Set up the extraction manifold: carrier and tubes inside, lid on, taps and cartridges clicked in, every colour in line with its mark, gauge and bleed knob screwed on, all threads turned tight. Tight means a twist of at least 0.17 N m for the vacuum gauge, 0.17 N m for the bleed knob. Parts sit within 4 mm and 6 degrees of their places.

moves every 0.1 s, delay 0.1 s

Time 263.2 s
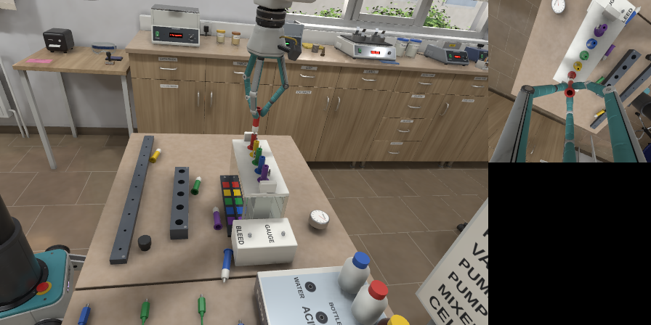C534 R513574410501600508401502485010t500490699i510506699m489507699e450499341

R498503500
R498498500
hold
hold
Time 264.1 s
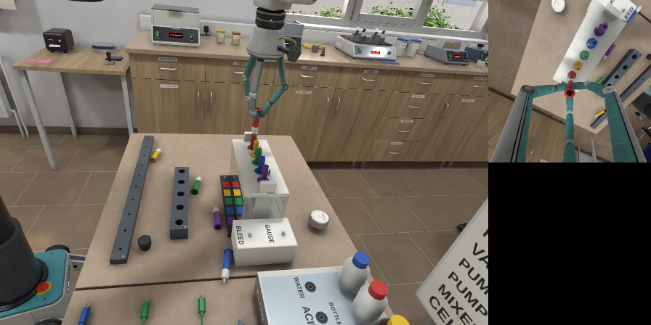C534 R513574410501600508401502485010t500490699i510506699m489507699e449499340

R498500501499500500500i473485487
R498503501m528485487
R498505501
R498507500
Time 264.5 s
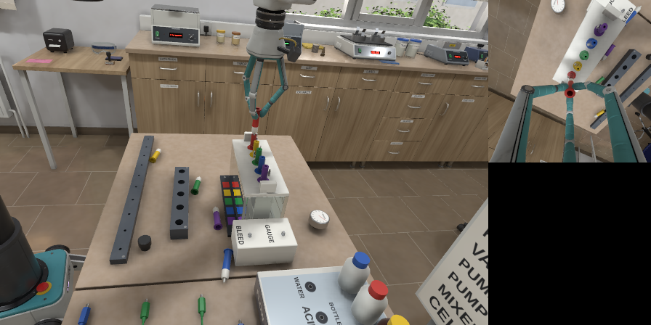C534 R513575410501600508401502485009t500491698i509507699m489507699e450499341

R499509500
R499510500
R499512500
R499512499
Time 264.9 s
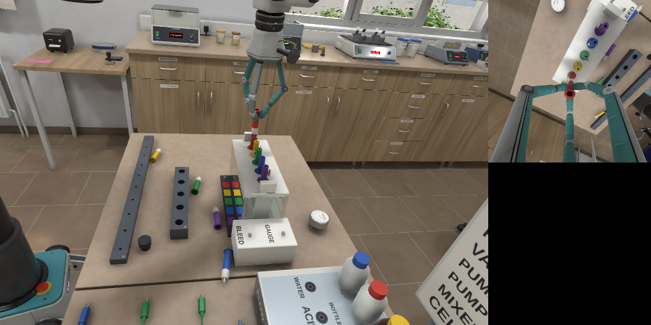C534 R513576411501600508401502485009t500491698i509507699m489507699e449500341

hold
hold
hold
R497503500t500514495i479487490m523488490
R496500500t500505498i492495497m509495497
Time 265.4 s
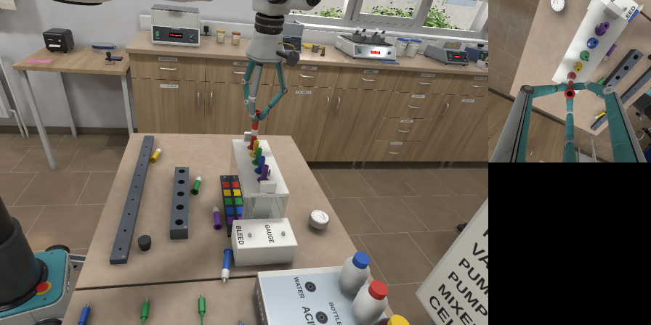C534 R513577410501600508401502485009t500491698i509507698m489507699e449501341

R497499500t500499500i500501500m499500500
Rt500499500i501501500m499501500
Rt500499500i501501500m499501500
Rt500498500i502501500m499501500
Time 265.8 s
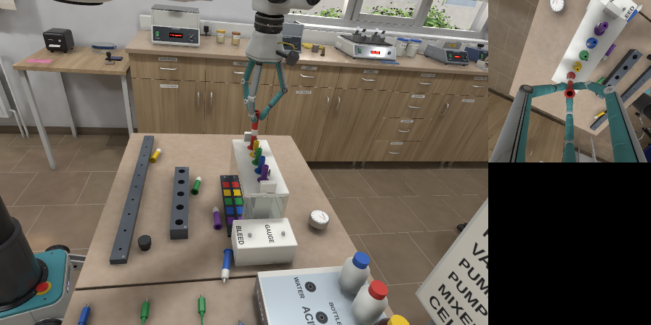C534 R513577410501600508401502485014t500489698i511508699m487508699e449500341

Rt500495500i505503500m496503500
Rt500488500i509505500m492505500
Rt500490501m494503500
hold
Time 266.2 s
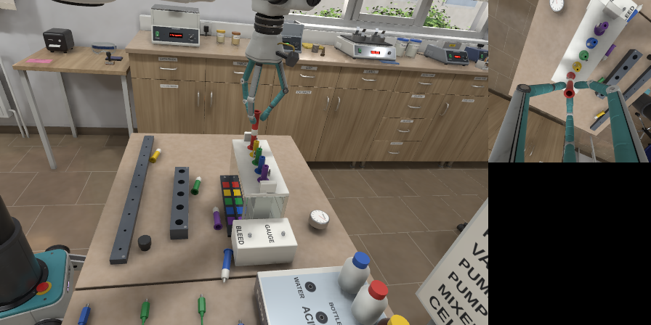C534 R513577410501600507401502485029t500479698i517511699m481511699e449500341

Ri502500501
R498496501m499500500
R498488501t500499500
R497476501500499500500t500502501i498498500m502499501
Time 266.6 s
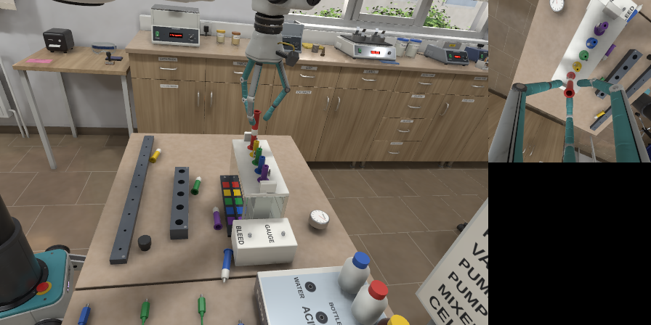C534 R513576410501600507401502485035t500476699i521512700m479512699e449500341

R496458501500496500500t500504500i495497499m504498500
R490446504501491501500t500505500i496497500m504498500
R471448511501485503500t500505498i494497498m506497498
R449461520502480504500t500512496i485491495m515491495
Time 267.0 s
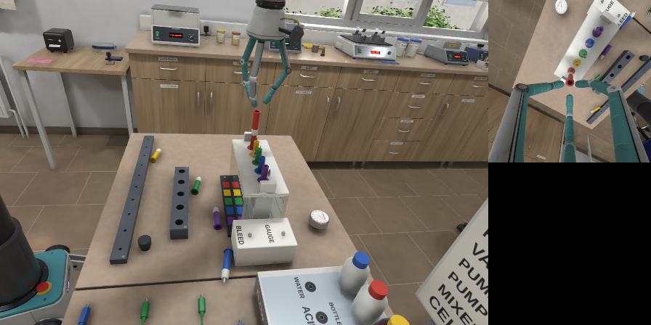C534 R510561412499600509403501476025t500481699i516509699m484509699e450493339

R433477526502479504500t500502499i497498499m503498499
R425488529502481503500t500506499i492495498m508496498
R421495530502483503500t500494503i509505503m492505503
R420498531502484503500t500495502
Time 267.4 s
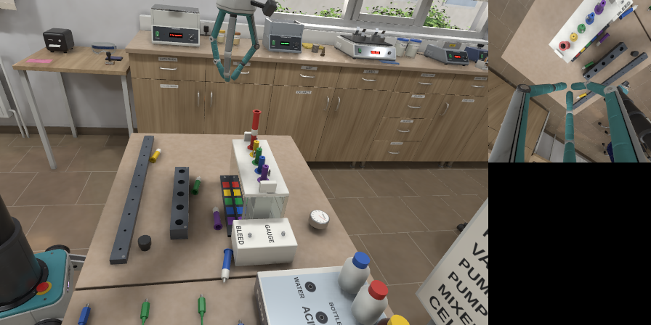C534 R487556421494599510411499455008t500487698i508504697m492505697e450492335

R420498532502485504500
R420499532502485504500
R421503531502484504500
R422510530503483504500
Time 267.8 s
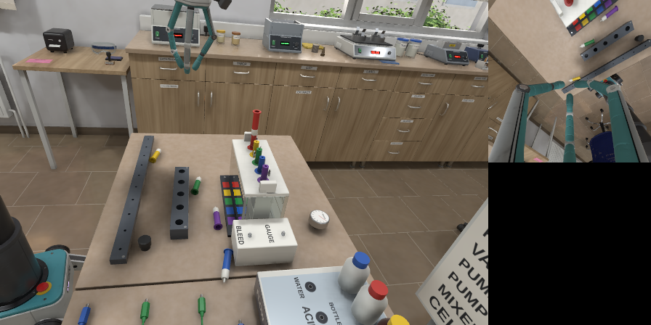C534 R460556432489599511420498440023t500481699i516509699m485509699e450495338

R429525528504482504500
R439542524504480504500
R456560517505480504500
R471572511505481504500
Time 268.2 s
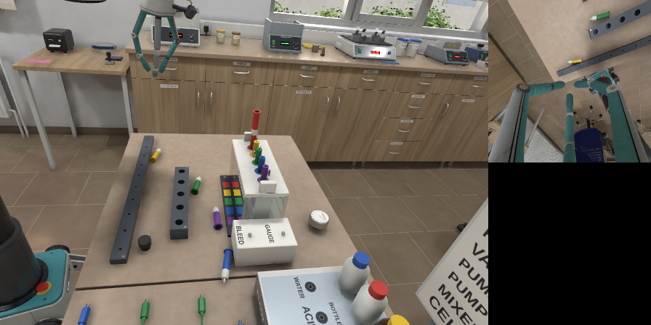C534 R439568441483598512435498424024t500481699i516509699m485509699e449503344

R484579506505482503500
R490582503505482503500
R494584502506482502500
R495582501506483502500
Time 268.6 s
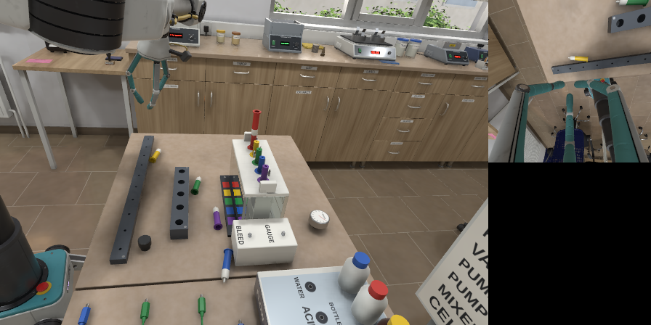C534 R435595443476596513453500412024t500481699i516509699m485509699e446519345

R496571501505487501500e489535502
R496556501504490501500
R497537501
R498523500
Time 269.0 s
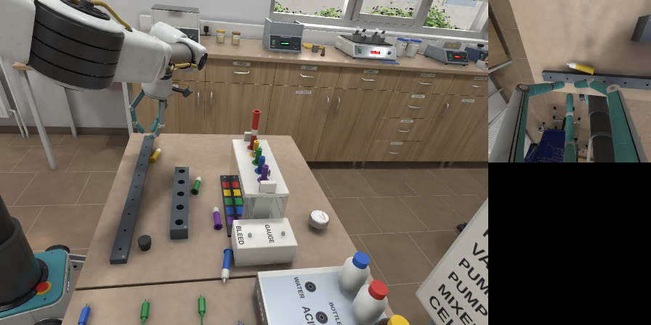C534 R434614443473595514465504407024t500481699i516509699m485509699e444527346

R499511500
R499505500
hold
hold
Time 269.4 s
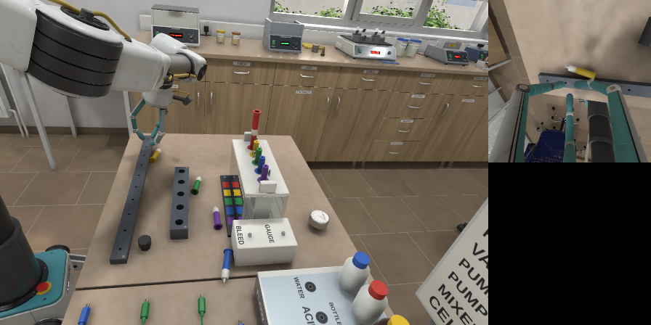C534 R434619443473595514466504406024t500481699i516509699m485509699e442530346

hold
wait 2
R499501501497505500500
R500504502494510500500
R500513502493513500500
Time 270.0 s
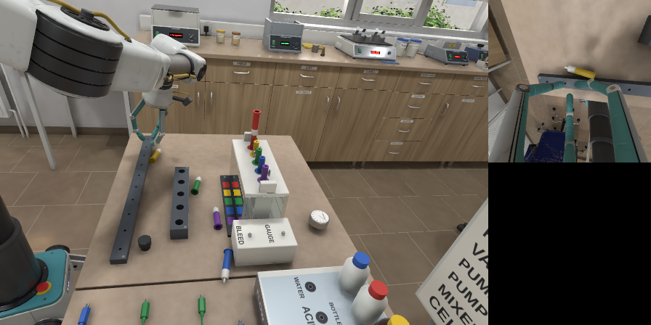C534 R434619443473595513461502408024t500481699i516509699m485509699e442530347

R500520502493512499500
R499521501495509499500
R500516501
R499510501
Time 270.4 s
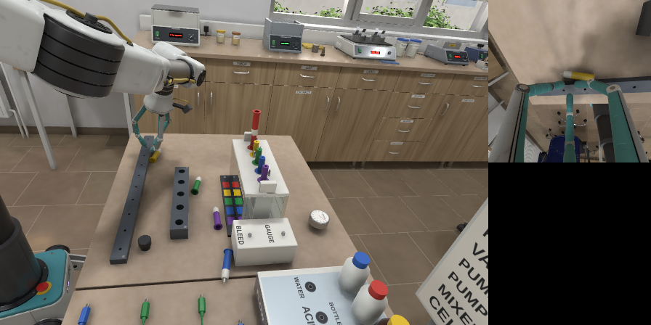C534 R434626443475596510451496413024t500481699i516509699m485509699e441533350

R499506500
hold
hold
R500499500
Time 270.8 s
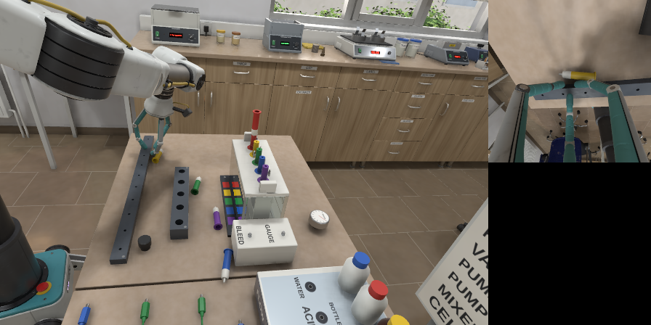C534 R434628443475596510451496413024t500481699i516509699m485509699e441533351

R501499501
R504499501
R505499500
R506499500
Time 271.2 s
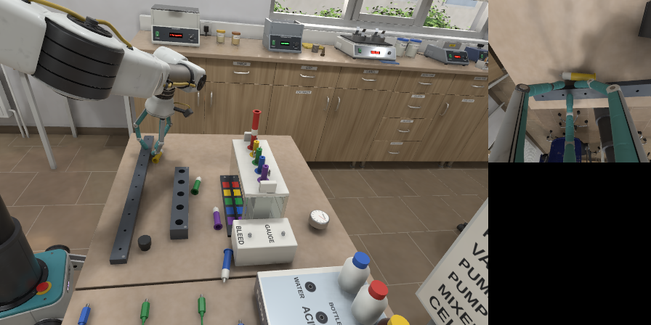C534 R436628443475596510451496413024t500481699i516509699m485509699e441533351

R507499500
R507499500
R507499500
R507499500
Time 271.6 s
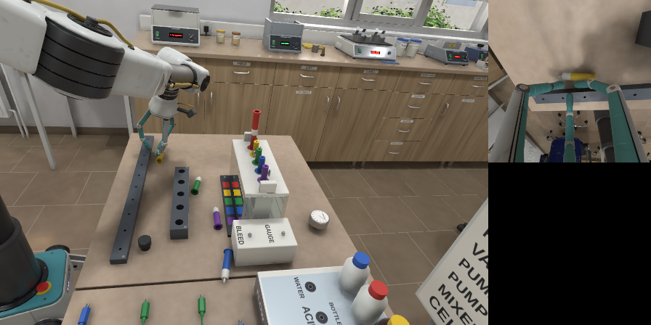C534 R438628443475596510451496413024t500481699i516509699m485509699e441533351

R507499500
R506499500
R506498500
R505498500
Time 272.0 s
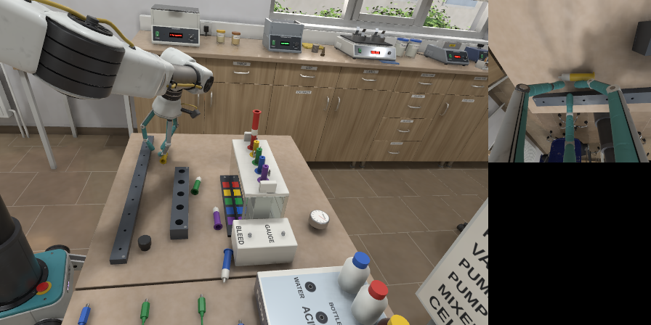C534 R441628442475596510451496413024t500481699i516509699m485509699e441533352

R505497500
R502489500
R501480500
R499476500
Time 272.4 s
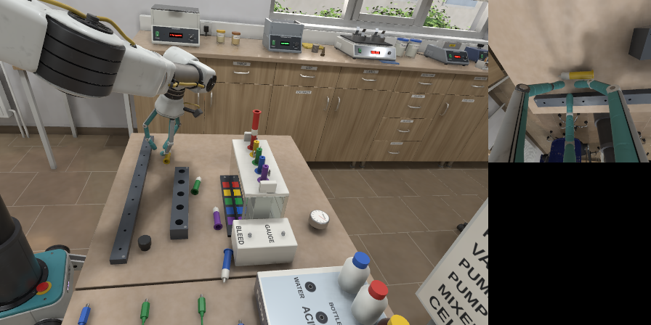C534 R442625442475596510451496413024t500481699i516509699m485509699e441532351

R499477500
R498484501
R499490501
hold
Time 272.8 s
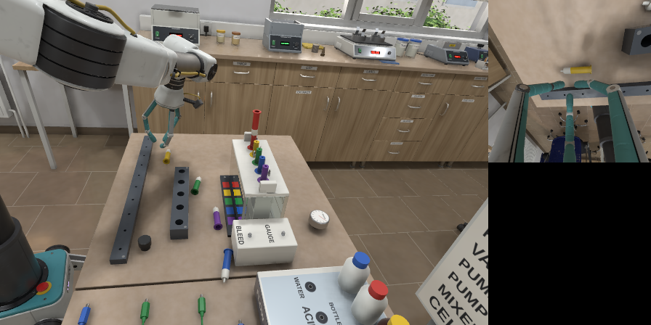C534 R442619442475596510451496413024t500481699i516509699m485509699e443529350

hold
hold
R500499495506496499500
R502499490513491497500
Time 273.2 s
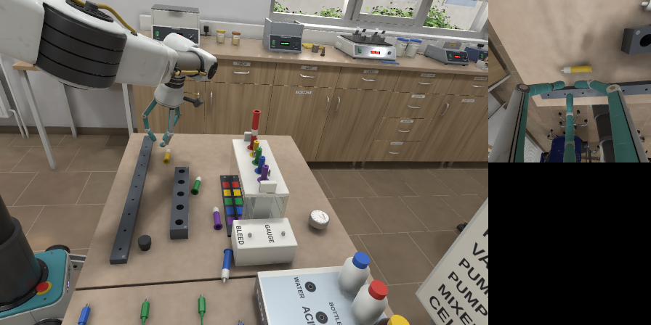C534 R442619442475596511452498413024t500481699i516509699m485509699e443529349

R505500481523485493500
R507498475530481488500
R508499470534478484500
R508498470535478482500
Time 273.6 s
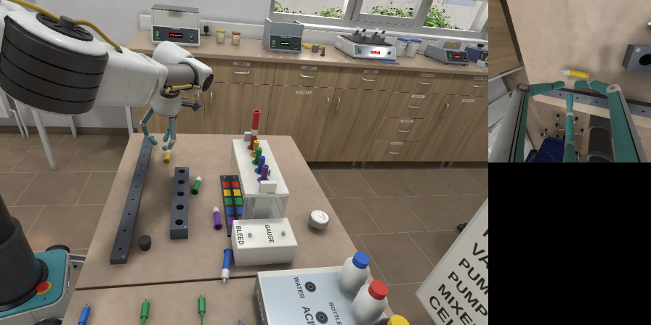C534 R445619437482592535471529409024t500481699i516509699m485509699e441532326

R507499472533480481500
R507500476529483481500
R506500481523487483500
R505500487516491486500
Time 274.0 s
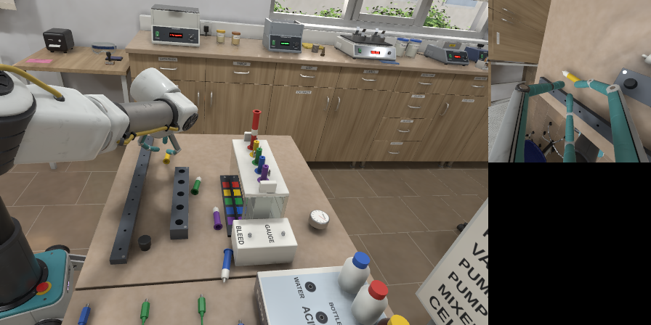C534 R448618430490578561500562421024t500481699i516509699m485509699e431537303

R502499493510495491500
R500499497
hold
hold
